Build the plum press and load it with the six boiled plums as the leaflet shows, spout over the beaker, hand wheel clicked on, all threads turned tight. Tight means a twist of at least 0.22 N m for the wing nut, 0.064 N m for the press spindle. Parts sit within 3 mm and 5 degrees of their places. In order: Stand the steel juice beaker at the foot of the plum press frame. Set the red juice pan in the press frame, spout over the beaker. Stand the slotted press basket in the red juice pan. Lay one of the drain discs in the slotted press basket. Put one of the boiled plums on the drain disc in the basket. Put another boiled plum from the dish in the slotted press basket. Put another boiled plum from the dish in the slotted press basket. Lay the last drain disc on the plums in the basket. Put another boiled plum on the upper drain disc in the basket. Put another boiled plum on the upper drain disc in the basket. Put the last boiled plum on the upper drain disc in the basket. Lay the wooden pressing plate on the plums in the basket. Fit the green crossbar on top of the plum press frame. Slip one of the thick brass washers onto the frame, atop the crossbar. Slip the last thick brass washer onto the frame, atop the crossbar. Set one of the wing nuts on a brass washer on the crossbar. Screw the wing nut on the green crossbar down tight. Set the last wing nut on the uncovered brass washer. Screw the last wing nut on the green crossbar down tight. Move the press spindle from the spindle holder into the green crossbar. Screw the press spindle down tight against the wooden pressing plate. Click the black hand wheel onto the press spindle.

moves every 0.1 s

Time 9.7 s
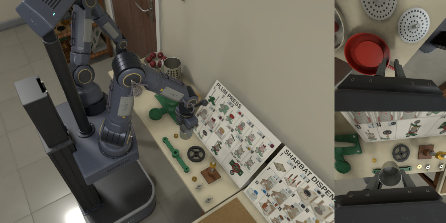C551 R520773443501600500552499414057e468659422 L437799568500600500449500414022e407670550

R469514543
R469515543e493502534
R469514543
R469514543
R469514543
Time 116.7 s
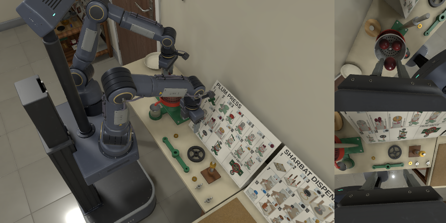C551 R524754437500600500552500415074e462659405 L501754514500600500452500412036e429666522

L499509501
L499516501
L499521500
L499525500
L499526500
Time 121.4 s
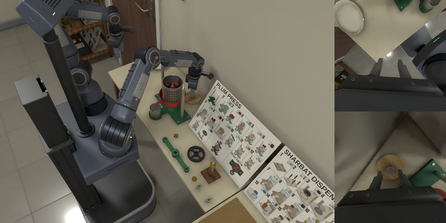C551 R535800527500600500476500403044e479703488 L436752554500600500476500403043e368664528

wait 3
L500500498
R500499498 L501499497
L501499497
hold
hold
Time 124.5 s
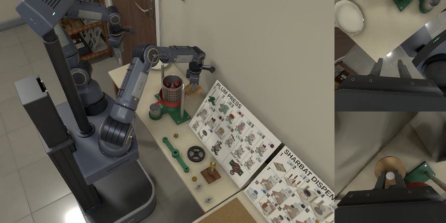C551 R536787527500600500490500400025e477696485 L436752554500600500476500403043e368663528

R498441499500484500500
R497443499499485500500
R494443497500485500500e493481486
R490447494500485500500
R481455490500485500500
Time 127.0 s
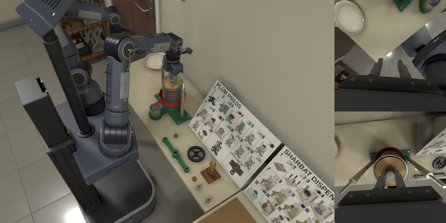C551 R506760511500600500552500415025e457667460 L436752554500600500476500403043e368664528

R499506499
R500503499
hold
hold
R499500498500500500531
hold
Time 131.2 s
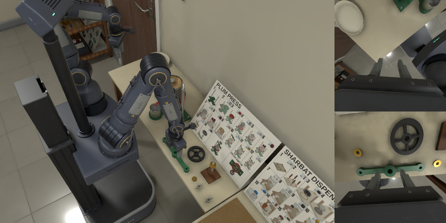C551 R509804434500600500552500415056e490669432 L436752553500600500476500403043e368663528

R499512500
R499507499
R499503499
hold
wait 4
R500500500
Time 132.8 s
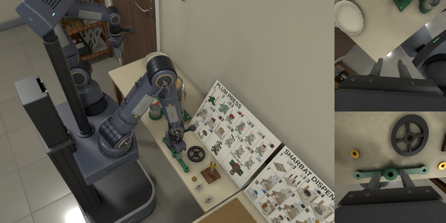C551 R509808434500600500552500415049e495672433 L436752553500600500476500403043e368663528

R500500499500500500460
R500500500500500500462
hold
R500498500
R499489500
R498477502
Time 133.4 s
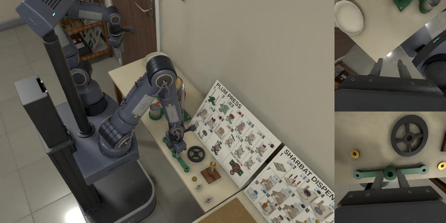C551 R509807434500600500552500415037e493671433 L437752553500600500476500403043e368664528

R497463510
R496454519
R495450527
R493453530
R493455533e459488489
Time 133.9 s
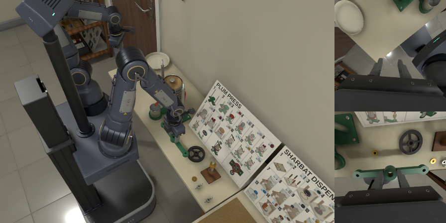C551 R507785444500600500552500415037e468660429 L436752553500600500476500403043e368663528

R493456535e466492488
R493456537
R493458537
R495458539
R496459540
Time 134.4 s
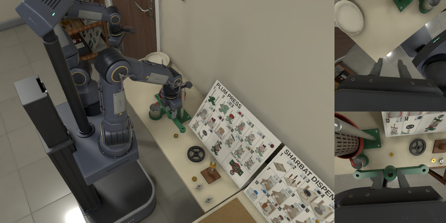C551 R504763463500600499552499414037e455657424 L436752553500600500476500403043e368663528

R497462541
R499463543
R501465545
R502467547e494505534
R503470549
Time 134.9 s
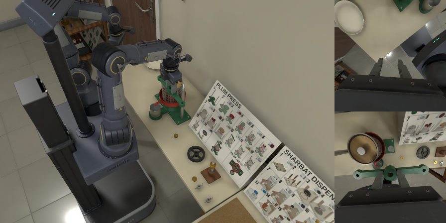C551 R504745486500600499552499414037e451658435 L436752554500600500476500403043e368663528

R504473549
R505477545
R505482541
R503489530
R501496520
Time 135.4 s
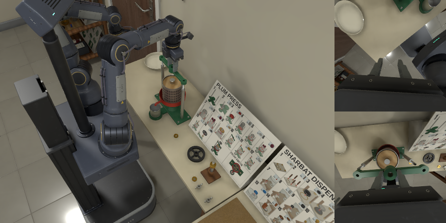C551 R506735509500600499552499415037e453663452 L436752554500600500476500403043e368663528

R501500508
R500502503
hold
hold
R500498498
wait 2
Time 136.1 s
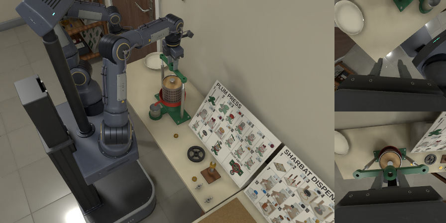C551 R506736511500600500552500415037e453664455 L436752554500600500476500403043e368663528

hold
hold
R500498497
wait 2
R499498499
hold
R499499499
R498502499
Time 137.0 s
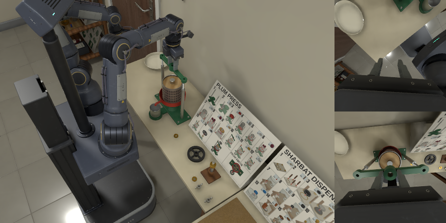C551 R506736511500600500552500415037e453664454 L436752554500600500476500403043e368663528

R498505499
R499506499
R500508499
R499510498
R499513498
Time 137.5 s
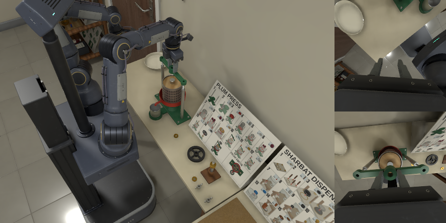C551 R506740511500600500552500415037e454664455 L436752554500600500476500403043e368663528

R499517499
R500518499e499504508
R500515499
R499508499
R499504498
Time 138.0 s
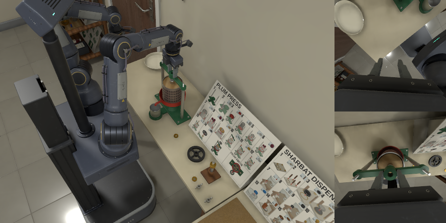C551 R506749511500600500552500415037e453666458 L436752554500600500476500403043e368664528

R499501498
R500500498
hold
hold
R500501499500500500512
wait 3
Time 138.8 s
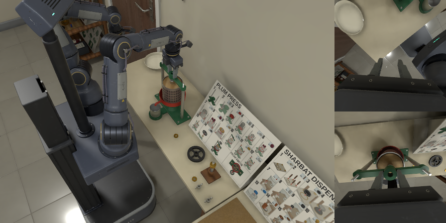C551 R506749511500600500552500415044e454666458 L436752554500600500476500403043e368663528

hold
hold
R499495498
R499485498
R499478495
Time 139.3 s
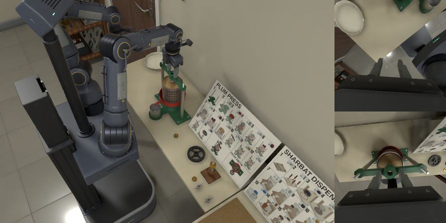C551 R506746511500600500552500415049e453665457 L436752554500600500476500403043e368664528

R499479488
R498487476
R497498461
R498510452
R502520449e500491468
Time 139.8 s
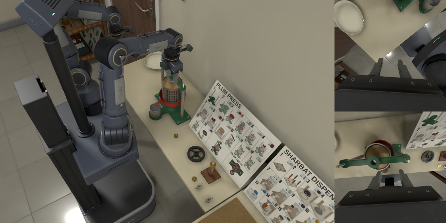C551 R505744495500600500552500415049e452660444 L436752553500600500476500403043e368664528

R504527451e503494475
R506532452e506496480
R507534456e509497486
R508536457e512499490
R506540462e514501498
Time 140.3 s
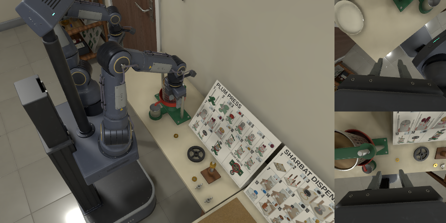C551 R509762472500600500552500415049e456658435 L436752554500600500476500403043e368663528

R505545468e518504509
R503550477e523508521
R502553484e529513528
R501554489e534517530
R501552493e537521528
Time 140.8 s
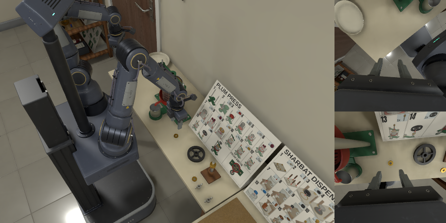C551 R510789462500600499552499415049e469663445 L436752554500600500476500403043e368664528

R500544496e534521522
R500532498e526517515
R499520499e517511509
R499511499e511507505
R499506499e506504502
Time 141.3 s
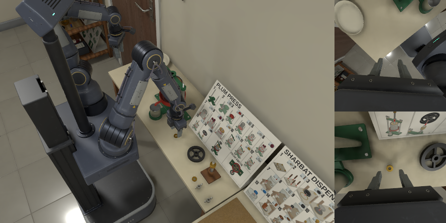C551 R510802462500600499552499415049e482671453 L436752553500600500476500403043e368664528

Re502501500
hold
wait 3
R500499500
hold
hold
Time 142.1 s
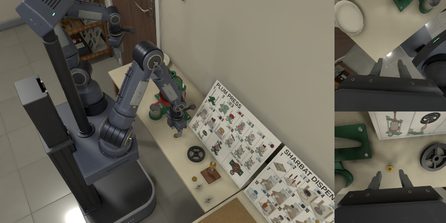C551 R510803462500600500552500415049e482671453 L436752554500600500476500403043e368664528

R499500500
hold
R499500500500500500486
R499505499
R499511500
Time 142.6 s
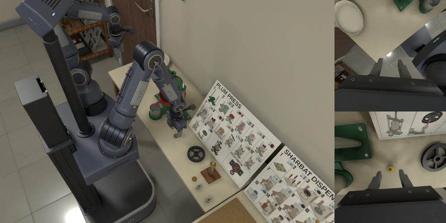C551 R510804462500600499552499415049e483672454 L436752554500600500476500403043e368664528

R499517500
R500518500
R499515499
R499509499501500500500
hold
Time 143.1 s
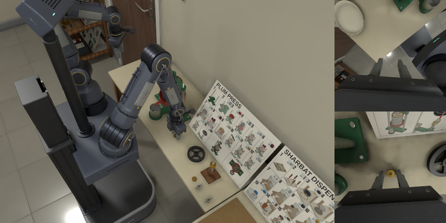C551 R510811462500600500552500414035e489677456 L436752554500600500476500403043e368664528

hold
R500500499
hold
R500500499500500500464
hold
hold
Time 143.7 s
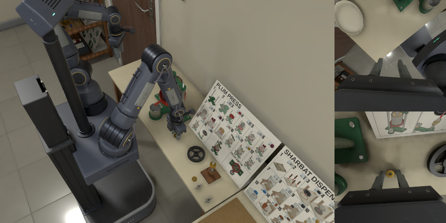C551 R510812462500600500552500415028e490677456 L436752554500600500476500403043e368664528

hold
hold
hold
R499498500
R499490500
R498479501
